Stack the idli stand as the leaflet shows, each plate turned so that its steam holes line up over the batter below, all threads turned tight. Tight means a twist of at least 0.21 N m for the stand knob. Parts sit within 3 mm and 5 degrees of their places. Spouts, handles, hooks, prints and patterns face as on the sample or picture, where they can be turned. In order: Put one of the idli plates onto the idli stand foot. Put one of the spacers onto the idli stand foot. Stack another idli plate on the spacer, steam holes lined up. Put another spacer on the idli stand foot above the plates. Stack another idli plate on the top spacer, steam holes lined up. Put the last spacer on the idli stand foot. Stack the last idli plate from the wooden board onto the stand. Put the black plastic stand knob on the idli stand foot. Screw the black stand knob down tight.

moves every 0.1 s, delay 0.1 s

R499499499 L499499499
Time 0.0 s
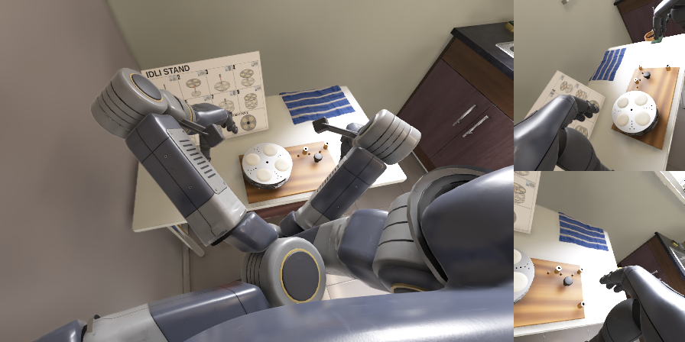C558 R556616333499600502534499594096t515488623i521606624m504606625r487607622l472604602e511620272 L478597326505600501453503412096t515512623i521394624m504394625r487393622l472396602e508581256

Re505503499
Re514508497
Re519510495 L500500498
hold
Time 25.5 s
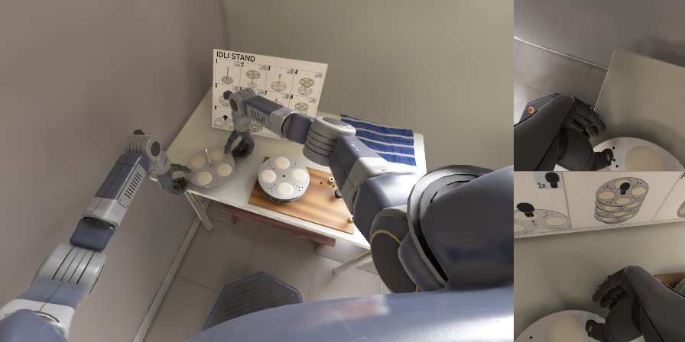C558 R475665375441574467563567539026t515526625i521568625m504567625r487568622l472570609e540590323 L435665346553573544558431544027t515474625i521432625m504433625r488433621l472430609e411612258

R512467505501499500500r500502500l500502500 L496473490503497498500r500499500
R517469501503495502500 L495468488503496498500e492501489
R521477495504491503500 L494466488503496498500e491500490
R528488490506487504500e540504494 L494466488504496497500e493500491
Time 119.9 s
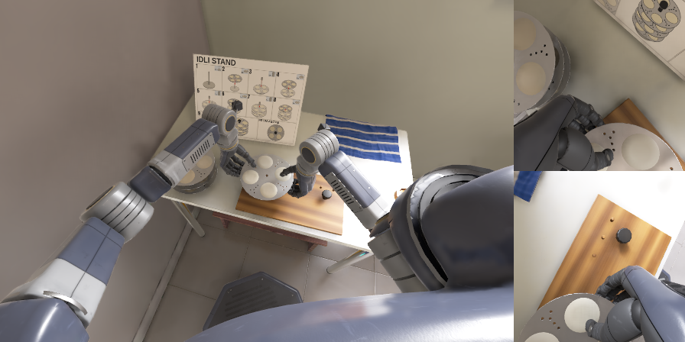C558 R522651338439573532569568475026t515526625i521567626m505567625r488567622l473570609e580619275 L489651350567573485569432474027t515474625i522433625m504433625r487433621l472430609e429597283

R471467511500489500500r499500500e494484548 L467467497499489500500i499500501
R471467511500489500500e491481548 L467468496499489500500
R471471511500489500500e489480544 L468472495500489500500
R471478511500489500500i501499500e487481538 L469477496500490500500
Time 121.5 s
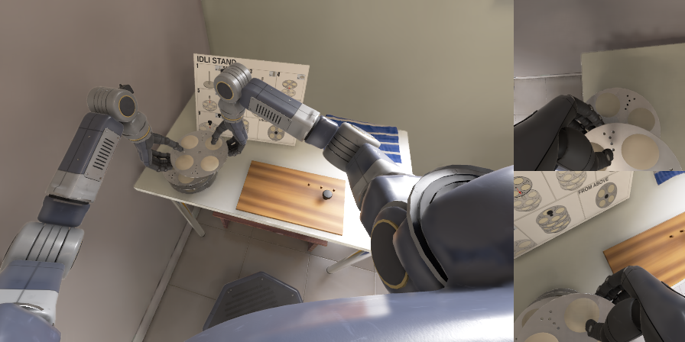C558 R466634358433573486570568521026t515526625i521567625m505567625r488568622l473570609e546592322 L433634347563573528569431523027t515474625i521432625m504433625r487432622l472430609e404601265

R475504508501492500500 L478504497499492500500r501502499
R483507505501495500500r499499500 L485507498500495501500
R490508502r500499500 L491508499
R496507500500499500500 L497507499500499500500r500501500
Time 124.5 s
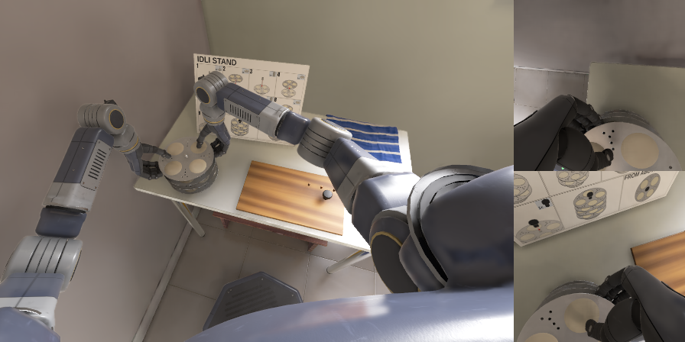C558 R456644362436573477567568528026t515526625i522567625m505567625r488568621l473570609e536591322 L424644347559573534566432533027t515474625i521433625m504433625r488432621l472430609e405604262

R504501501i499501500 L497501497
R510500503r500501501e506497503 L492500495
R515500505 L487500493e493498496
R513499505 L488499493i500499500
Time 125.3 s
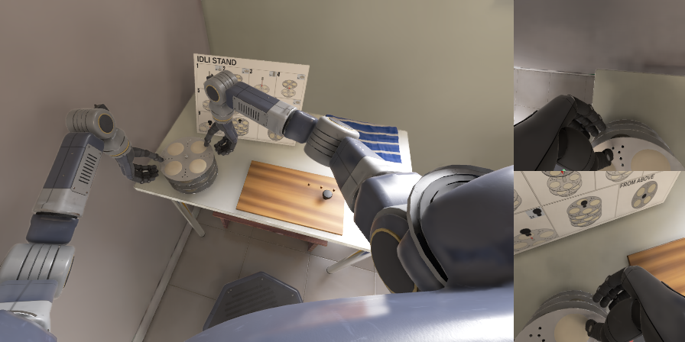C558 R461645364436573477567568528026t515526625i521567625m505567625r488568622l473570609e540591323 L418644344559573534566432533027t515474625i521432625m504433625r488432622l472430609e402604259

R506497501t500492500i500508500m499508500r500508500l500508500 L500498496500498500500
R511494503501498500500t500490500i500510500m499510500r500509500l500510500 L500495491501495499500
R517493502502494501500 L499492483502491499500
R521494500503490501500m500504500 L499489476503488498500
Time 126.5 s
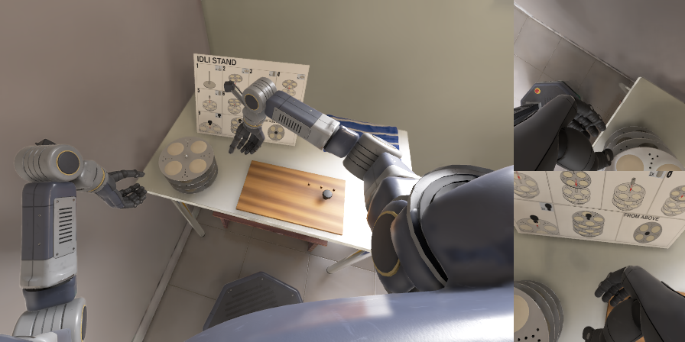C558 R485645360449576461536561571046t515516625i521577625m504578626r488577622l473580609e566598315 L415632320539562568537422551027t515474625i521432625m504433625r488432622l472430609e410620235

R521503491507482501500 L500495488501494499500
R521503491507482502500 L500497495500497500500
R521503491507482502500
R521503491507482502500e521502485
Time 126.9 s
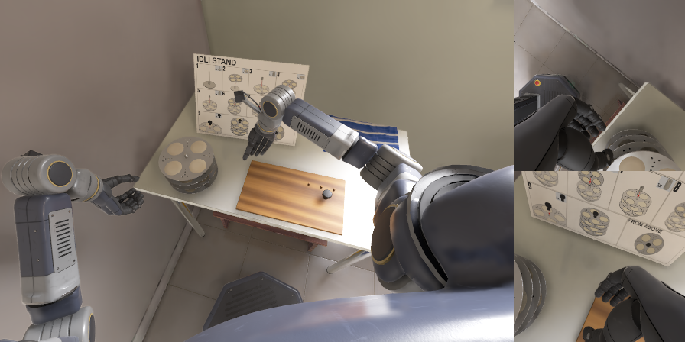C558 R494646356458580456513553584046t515516625i521577625m504578626r488577622l473580609e575601308 L415630317535561571533421552027t515474625i521432625m504433625r488432622l472430609e412622233

R521502490507482502500
R521502490507482502500
R520503490507482501500
R520503491506482501500
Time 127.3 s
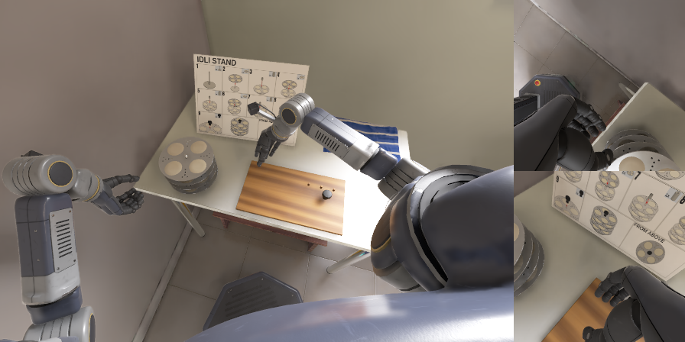C558 R503648352468583455488544589046t515516625i521577625m504578626r488577622l473580609e583603301 L415631317535561571533421552027t515474625i521432625m504433625r488432622l472430609e412622233

R521503491506482502500
R521502490507482502500e517500483
R521502490507482502500
R521503490507482501500
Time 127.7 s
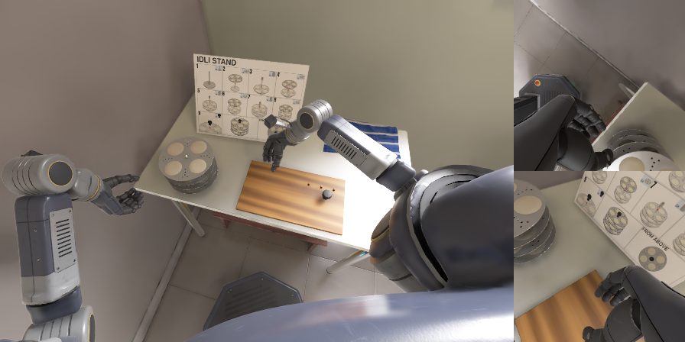C558 R513649348478587456463534586046t515516625i521577625m504578626r488577622l473580609e590603293 L415630317535561571533421552027t515474625i521432625m504433625r488432622l472430609e412622233

R520503490507482502500
R521503489507482502500
R521502490507482502500
R521502490507482501500
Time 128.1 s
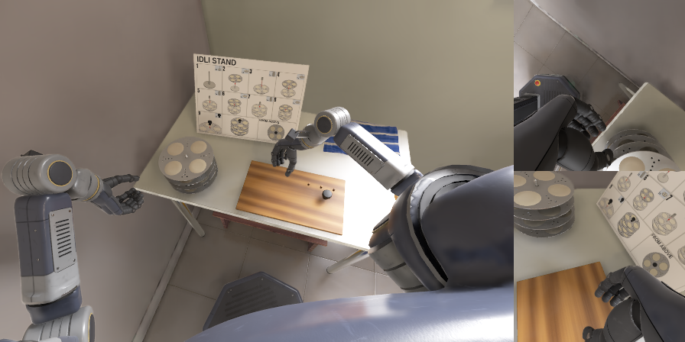C558 R522651345487591461440524576046t515516625i521577625m504578626r488577622l473580609e595603285 L415630317535561571533421552027t515474625i521432625m504433625r488432622l472430609e412622233

R521503490506482501500
R521503490506482502500e510496488
R521503489507482502500
R521503489507482502500
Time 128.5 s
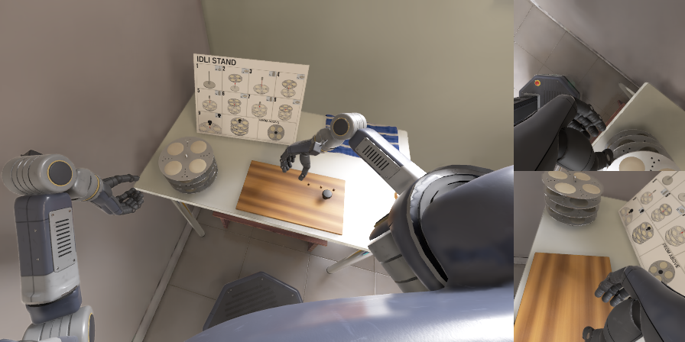C558 R532652341494595468421515560046t515516625i521577625m504578626r488577622l473580609e599602279 L415630317535561571533421552027t515474625i521432625m504433625r488432622l472430609e412622233

R521503489507482501500
R521503490507482501500
R521503490507482502500
R521503489507482502500
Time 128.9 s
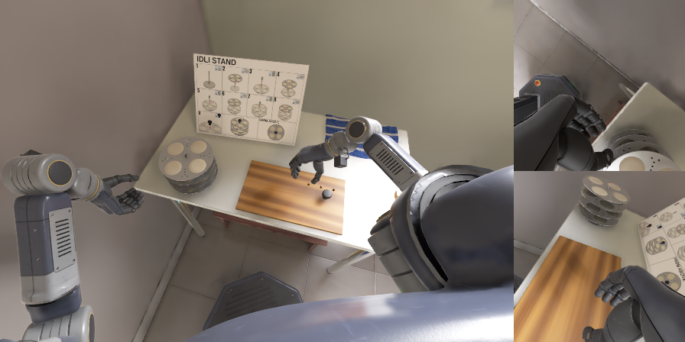C558 R541654337499597478408508537046t515516625i521577625m504578626r488577622l473580609e602602273 L415630317535561571533421552027t515474625i521432625m504433625r488432622l472430609e412622233

R522502489507482501500
R522503490507482501500
R521504490506482502500e506493494
R521504489506481502500
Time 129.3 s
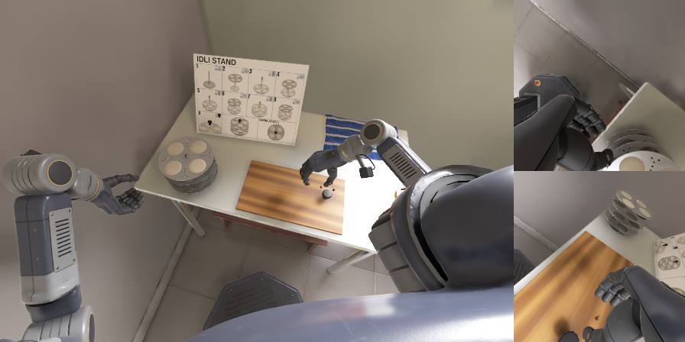C558 R551656333501599488401502512046t515516625i521577625m504578626r488577622l473580609e604600268 L415630317535561571533421552027t515474625i521432625m504433625r488432622l472430609e412622233

R521505489507482501500
R520506490507483501500
R517505492506485501500
R513505494504488501500
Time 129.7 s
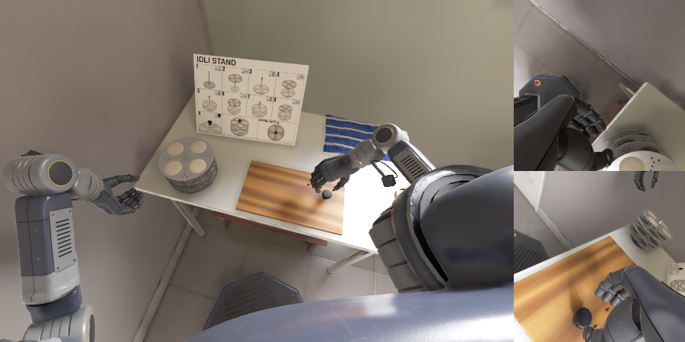C558 R559659330501600498401500487046t515516625i521577625m504578626r488577622l473580609e605599265 L414630317535561571533421552027t515474625i521432625m504433625r488432622l472430609e412622233

R507503495502493501500
hold
hold
hold
hold
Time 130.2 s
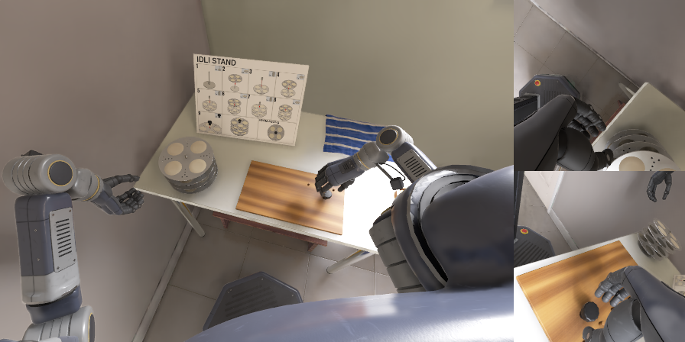C558 R561659329500600500402500480046t515516625i521577625m504578626r488577622l473580609e605599265 L414630317535561571533421552027t515474625i521432625m504433625r488432622l472430609e412622233

hold
L499500498
hold
L500500499
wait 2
R497503499
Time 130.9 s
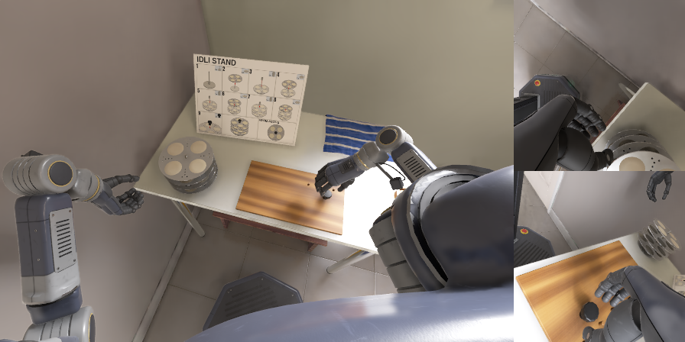C558 R561659329500600500402500481046t515516625i521577625m504578626r488577622l473580609e605599265 L414631317535561571533421552027t515474625i521432625m504433625r488432622l472430609e412622233

R496507499t500506500i500496500m500495500r500495500l500496500
R496511499r500494500l500495500
R497513499t500506500i500495500m500494500r500494500l500495500
R498511499t500505500i500496500m500494500r500494500l500495500
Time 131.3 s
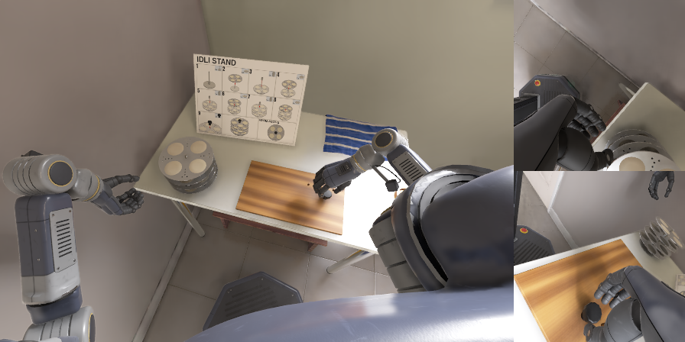C558 R559664329500600500402500481036t515522625i521573625m504572626r488572622l472575609e604601265 L414631317535561571533421552027t515474625i521432625m504433625r488432622l472430609e412622233

R499507499t500504500i500496500m500494500r500494500l500495500
Rt500504500i500496500m500494500r500494500l500495500
Rt500505500i500496500m500494500r500494500l500495500
Rt500500499i500496500m500499499r500494500l500495500
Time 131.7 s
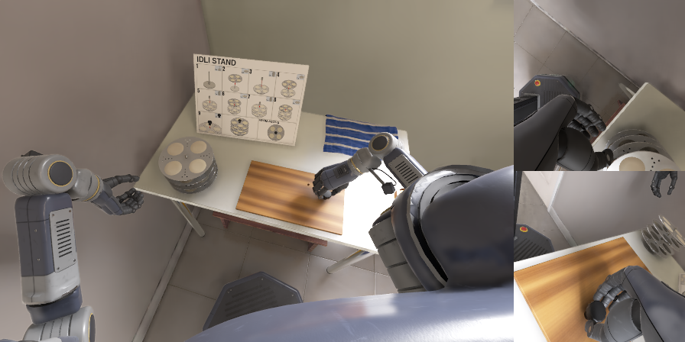C558 R559666329500600500402500481027t516526625i521568625m504566626r488564622l472569609e603602265 L414631317535561571533421552027t515474625i521432625m504433625r488432622l472430609e412622233

Ri500496500m500500499r500494500l500495500
Rt500506499i500499500m500497499r500498499l500496500
R500498499t500513498i500498499m500495499
R500493499t501514497i500497499
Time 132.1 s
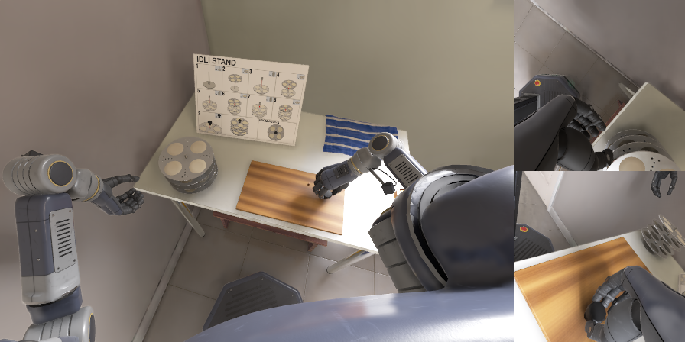C558 R559666329500600500402500481025t516526624i521567625m504566626r488560621l472563609e603602265 L414631317535561571533421552027t515474625i521432625m504433625r488432622l472430609e412622233

R499486499i500495499e505493502
R495478500m501494498
R488473501500499500500t500510498i500494499
R475473504500498500500
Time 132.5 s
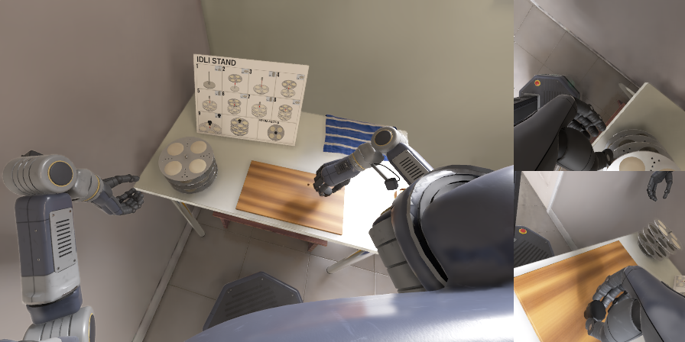C558 R557657329500600500402500480024t516528624i521568626m504566626r488560621l472563609e605599266 L414631317535561571533421552027t515474625i521432625m504433625r488432622l472430609e412622233

R463476506500498500500i500494498
R455481508500498500500t500512497e495498528 L499500499
R451484509500497500500e492498534
R449484509500497500500e488498537
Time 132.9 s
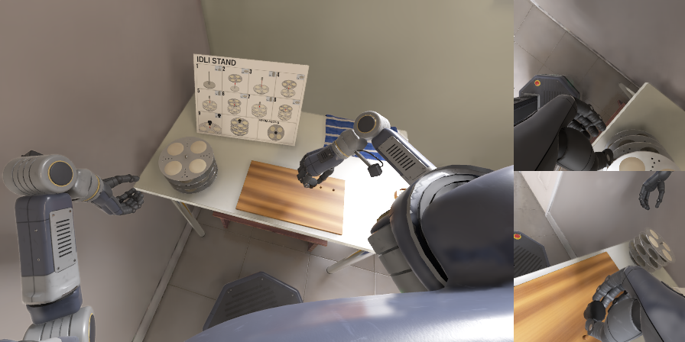C558 R538649333500600500403500476024t516527624i521567625m504566626r488560621l472563609e603598278 L414631317535562571533421552027t515474625i521432625m504433625r488432622l472430609e412622233

R449484509501498500500e484498538
R450484509501497500500i499494499m500493498e481497538
R450484509501497501500t500514496e478495539
R450485509500498501500i499493498e475493539
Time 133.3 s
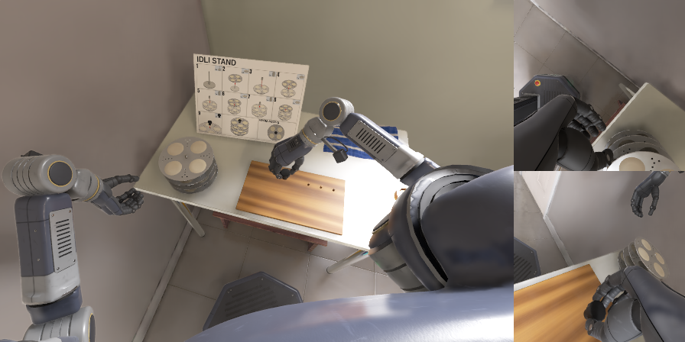C558 R516642337501600500404501472024t516527624i521567625m504566626r488560621l472563609e595596295 L414631317535561571533421552027t515474625i521432625m504433625r488432622l472430609e412622233

R450485509500498500500e472492539
R450484508500497500500m501493497e468491538
R450484509501497501500e465489535
R450484509501497501500e462488533
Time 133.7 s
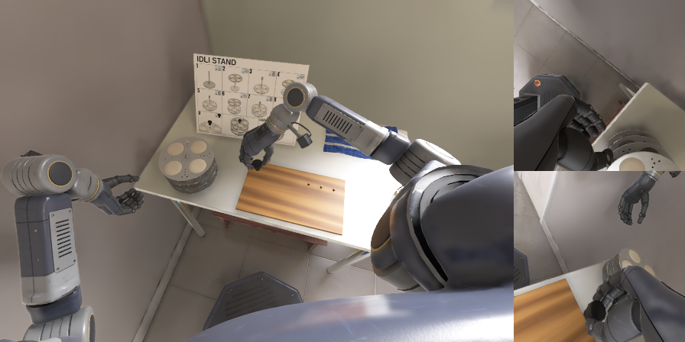C558 R494635342501600500405500468024t516527624i521567625m504566626r488560621l472563609e582592311 L414631317535561571533421552027t515474625i521432625m504433625r488432622l472430609e412622233

R450485508501497500500e460487530
R450486508500497500500e457486526
R451488509500498501500e456486522
R452493509501498501500e455488517
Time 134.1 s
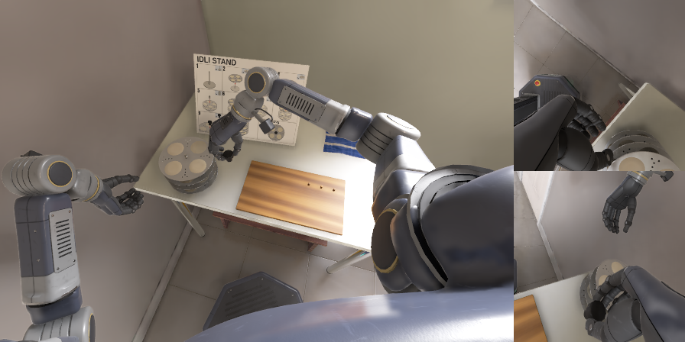C558 R472630346501600499407500464024t516527624i521567625m504566626r488560621l472563609e563586323 L415631317535561571533421552027t515474625i521432625m504433625r488432622l472430609e412622233

R453498508501497501500e453490513
R452501509501497500500e449490509
R452502509500497500500e447490504
R458504507e451491500
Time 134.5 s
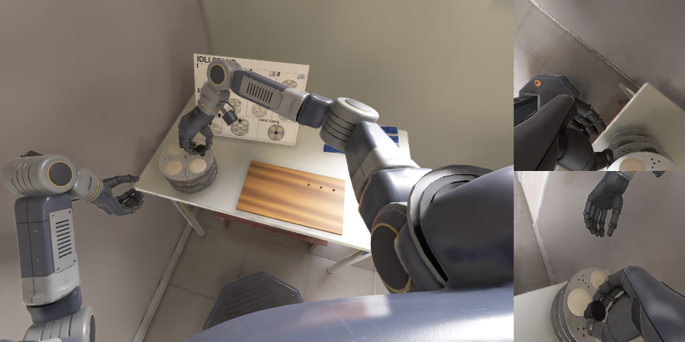C558 R451630350501600499408501460024t516527624i521567625m504566626r488560621l472563609e541581327 L415631317535561571533421552027t515474625i521432625m504433625r488432622l472430609e412622233

R468506505501498501500e461494497
R481506503
R492506501
R499503501
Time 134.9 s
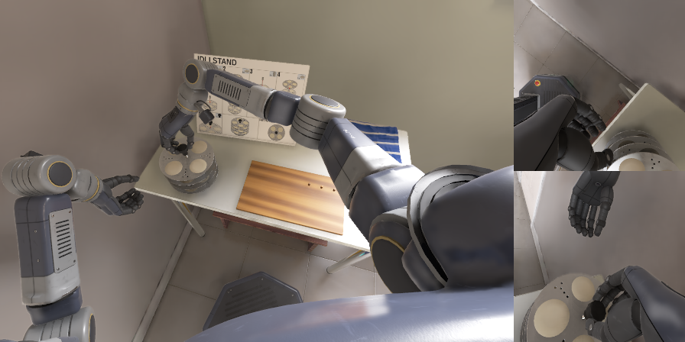C558 R441633352500600500409500458024t516527624i521567625m504566626r488560621l472563609e529579326 L415631317535561571533421552027t515474625i521432625m504433625r488432622l472430609e413622233

R501501500
hold
hold
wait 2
R503499499
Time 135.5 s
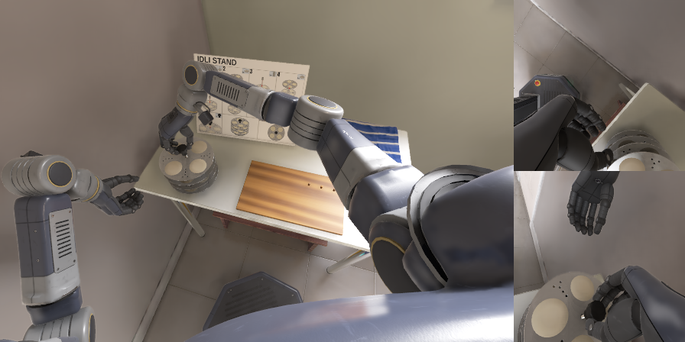C558 R441633352500600500409500458024t516527624i521567625m504566626r488560621l472563609e529580326 L415631317535561571533421552027t515474625i521432625m504433625r488432622l472430609e413622233

Rm500492497
hold
hold
R501500498501500501500
